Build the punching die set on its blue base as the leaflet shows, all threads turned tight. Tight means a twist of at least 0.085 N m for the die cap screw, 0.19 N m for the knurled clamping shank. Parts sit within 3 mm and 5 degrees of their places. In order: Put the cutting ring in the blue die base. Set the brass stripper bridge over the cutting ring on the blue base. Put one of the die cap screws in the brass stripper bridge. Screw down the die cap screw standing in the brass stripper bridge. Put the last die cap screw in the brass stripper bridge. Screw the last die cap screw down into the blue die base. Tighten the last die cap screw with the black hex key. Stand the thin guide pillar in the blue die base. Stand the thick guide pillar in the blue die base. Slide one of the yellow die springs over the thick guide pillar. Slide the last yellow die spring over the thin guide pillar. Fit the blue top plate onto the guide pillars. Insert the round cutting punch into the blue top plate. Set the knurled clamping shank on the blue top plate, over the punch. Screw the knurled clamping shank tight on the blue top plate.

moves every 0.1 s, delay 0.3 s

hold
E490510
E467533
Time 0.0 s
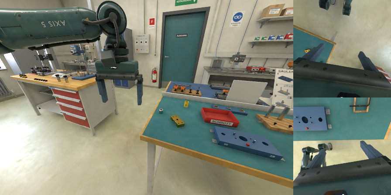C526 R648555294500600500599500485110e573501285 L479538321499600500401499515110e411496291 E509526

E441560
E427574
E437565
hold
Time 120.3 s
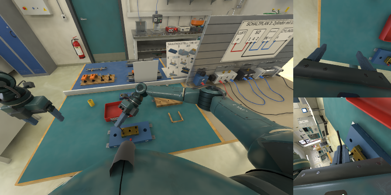C545 R463607308443549434531587538004e562566316 L392594307500600500599500517095e366529237 E490545

R499499498500490499500
R499494498501489499500
R502488500501493500500
R514488507500496500500
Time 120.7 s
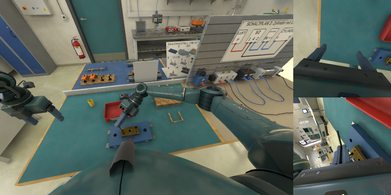C545 R463608308444549433531587539004e561566316 L392594307500600500599500517095e366529237 E490545

R527494513499497500500e515493502
R534500517500497500500e518494501
R532504516500497500500e516498499
R520504510e509500499
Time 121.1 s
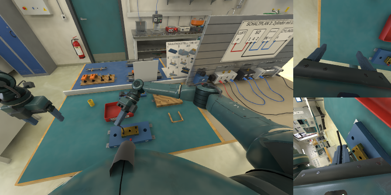C545 R465604309453550428526587543004e557564317 L392594307500600500599500517095e366529237 E490545

R508502504500499500500
hold
hold
hold
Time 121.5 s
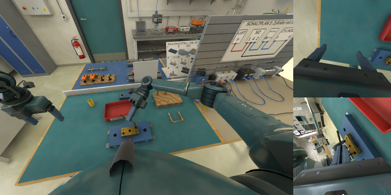C545 R477605315455550426525587543004e564562317 L392593307500600500599500517095e366529237 E490545

hold
R499502500500501500500
R499503499501501499500
R500504499501501499500
R500503500501501499500
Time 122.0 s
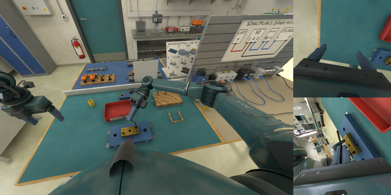C545 R477605315455550426525587543004e564562317 L392593307500600500599500517095e366529237 E490545

R500504500
R500503500
R500504500
R500503500
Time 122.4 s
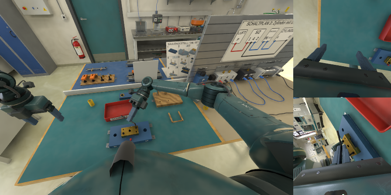C545 R477606315455552427527586544004e564562317 L392593307500600500599500517095e366529237 E490545

R500502500
hold
R500501500501500500500
hold
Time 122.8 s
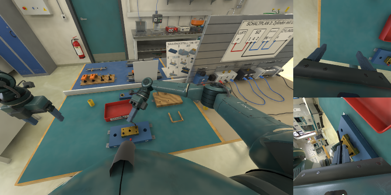C545 R477607315455551427527586544004e564563317 L392593307500600500599500517095e366529237 E490545

hold
R501501502500506500500
R502501503500511500500
R503500504500513500500
R503501504500513500500
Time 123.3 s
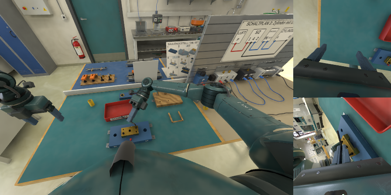C545 R477607315455552427527585544004e564563317 L392593307500600500599500517095e366529237 E490545

R503501504500513500500
R503501504500513500500e521497495
R503501504500513500500
R503500504500512499500
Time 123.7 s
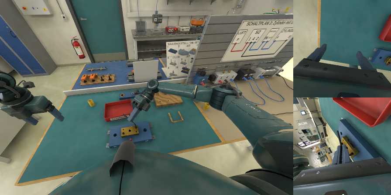C545 R478607316442551437535586538004e572564315 L392593307500600500599500517095e366529237 E490545

R503500503501508499500
hold
R501500501500501500500
hold
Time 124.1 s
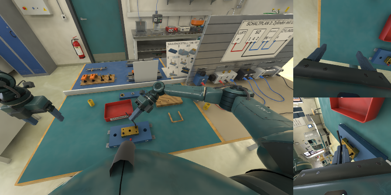C545 R479607318432552448541586532004e581563313 L392593307500600500599500517095e366529237 E490545

R500500501500499500500
R499500499500493500500
R498499498500488499500
R502492498502489497500
R509485500505491495500
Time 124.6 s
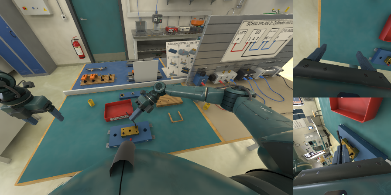C545 R479607318432552449541586532004e582563312 L392593307500600500599500517095e366529237 E490545

R524493502512489491500
R536506505519485486500e508472505
R543514507522483484500e509471504
R543516508523483484500e509474502
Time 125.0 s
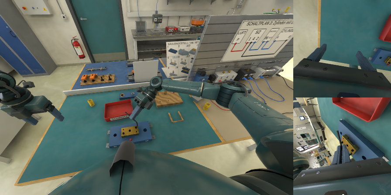C545 R481604318443558441539582542004e577560315 L392593307500600500599500517095e366529237 E490545

R543516509524483485500e512479499
R543515510525483487500e515480497
R542514510526483489500
R541514511527483491500
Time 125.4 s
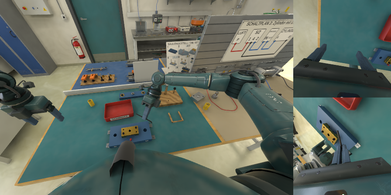C545 R499610320472584454540554574004e581549316 L392594307500600500599500517095e366529237 E490545

R541513512527483492500
R541512512527483493500
R540512512528483495500
R538511513528484497500
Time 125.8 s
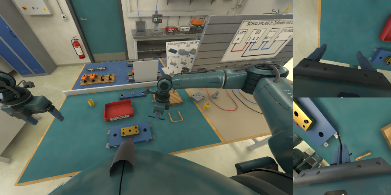C545 R516616325493599486524515596004e589542314 L392593307500600500599500517095e366529237 E490545

R537510513528484499500e534503472
R534509512527484500500e536503468
R527508509522487500500
R519508506516490500500
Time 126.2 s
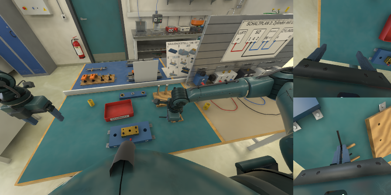C545 R533620330498597525501475597004e602541306 L392593307500600500599500517095e366529237 E490545

R510508504509495500500
R504509502503498500500
R501505501
hold
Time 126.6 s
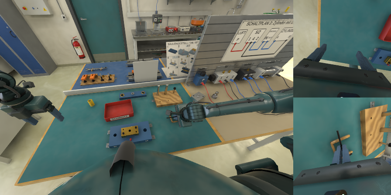C545 R543624333490586550485449585004e614543294 L392593307500600500599500517095e366529237 E490545

hold
R501502500500500500510
R500502500500500500509
hold
hold
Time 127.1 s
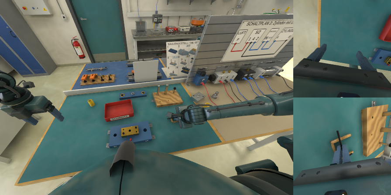C545 R543626333490585551484448584004e614544293 L392593307500600500599500517095e366529237 E490545

hold
hold
R501492497
R500482497499501500521
R496472507497501499500
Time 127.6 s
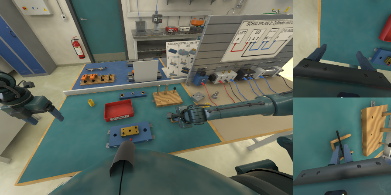C545 R543626334490585552484447584012e614544293 L392593307500600500599500517095e366529237 E490545

R490469519493500498500
R484470532490500498500
R481474539488500498500
R479476542486500498500e468479530
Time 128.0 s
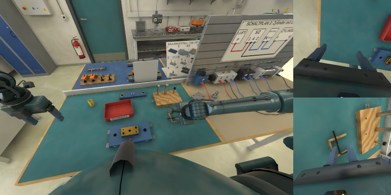C545 R542618335491587549484451586033e615541293 L392593307500600500599500517095e366529237 E490545

R478475542486500498500
R478475542486500498500
R479476541486500497500
R479480542487501497500
